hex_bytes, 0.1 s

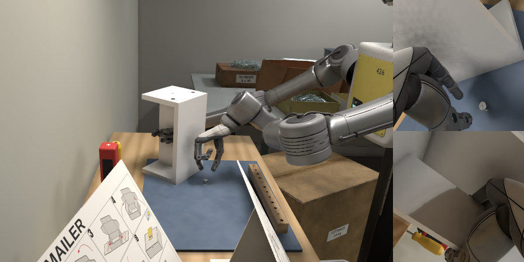R -97 451 1136, -68 3 -73, 73 1 -68, 20, tips 15 24 131, 23 66 131, 6 55 130, -11 65 131. L 65 516 1064, 0 97 -24, 99 -3 -13, 12, tips 15 -31 135, 17 -71 135, 7 -47 80, -11 -43 71. Base. Camera 590, 2 35 94, 100 -6 0

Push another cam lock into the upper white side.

800800800800800800F478008008008008008008008008007FF80E80A8257FB838800800800E22800800800800800800800800800800800800800800800
